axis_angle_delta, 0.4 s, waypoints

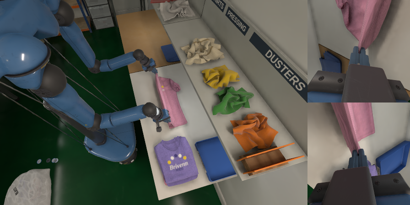R 525 -241 124, 50 1 -87, 87 -2 50, 4. L 535 184 124, 50 1 -86, -86 1 -50, 4. Base. Camera 380 -609 1002, 8 51 -86, 98 -21 -3

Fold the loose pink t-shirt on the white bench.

right position: -2.5 0.0 -2.7; rotation: -0.18 -0.97 -0.18 1.9; gripper: 0.0
left position: -2.4 -0.1 -2.6; rotation: 0.03 -1.00 0.00 1.8; gripper: 0.0
base: 0.0 0.0 0.0
